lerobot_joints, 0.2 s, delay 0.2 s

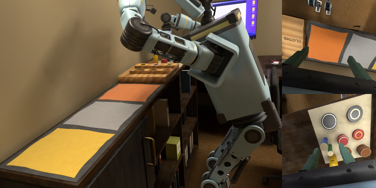R joints 116 73 -72 96 94 -112 23, 444 -474 108, -1 0 -100, -1 100 0, 54. L joints 141 41 -75 104 122 -116 73, 384 197 259, 0 0 -100, 0 100 0, 110. Torso joints 449. Base. Camera -106 1345 429, 38 -86 -33, -92 -37 -10
{"right_j1.pos": 115.8, "right_j2.pos": 73.0, "right_j3.pos": -72.3, "right_j4.pos": 95.9, "right_j5.pos": 94.0, "right_j6.pos": -111.9, "right_j7.pos": 23.5, "right_grip.pos": 49, "left_j1.pos": 140.7, "left_j2.pos": 41.1, "left_j3.pos": -75.3, "left_j4.pos": 103.9, "left_j5.pos": 122.3, "left_j6.pos": -115.5, "left_j7.pos": 73.1, "left_grip.pos": 100, "t1.pos": 448.7, "forward.pos": 0.0, "left.pos": 0.0, "turn_left.pos": 0.0}

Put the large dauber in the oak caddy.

{"right_j1.pos": 114.5, "right_j2.pos": 73.6, "right_j3.pos": -72.6, "right_j4.pos": 93.1, "right_j5.pos": 92.3, "right_j6.pos": -110.5, "right_j7.pos": 19.9, "right_grip.pos": 44, "left_j1.pos": 140.7, "left_j2.pos": 41.1, "left_j3.pos": -75.4, "left_j4.pos": 103.9, "left_j5.pos": 122.3, "left_j6.pos": -115.5, "left_j7.pos": 73.1, "left_grip.pos": 100, "t1.pos": 448.7, "forward.pos": 0.0, "left.pos": 0.1, "turn_left.pos": 0.0}
